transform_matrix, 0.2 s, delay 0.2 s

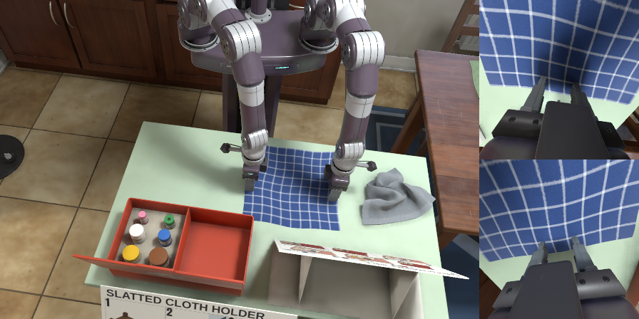R 417 -22 13, 0 0 -100, 99 -16 0, 50. L 452 241 13, 0 0 -100, -99 15 0, 51. Base. Camera 1152 -98 1155, -58 3 -81, 1 100 3
right matrix: 0.161 0.987 0.001 0.417 0.987 -0.161 0.001 -0.022 0.001 0.000 -1.000 0.013; gripper: 0.050
left matrix: -0.154 -0.988 0.000 0.452 -0.988 0.154 0.003 0.241 -0.003 0.000 -1.000 0.013; gripper: 0.051
base: 0.000 0.000 0.000

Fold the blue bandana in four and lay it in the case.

right matrix: 0.161 0.987 0.000 0.415 0.987 -0.161 0.001 -0.023 0.001 0.000 -1.000 0.009; gripper: 0.030
left matrix: -0.154 -0.988 -0.008 0.451 -0.988 0.154 0.002 0.241 -0.001 0.008 -1.000 0.009; gripper: 0.031
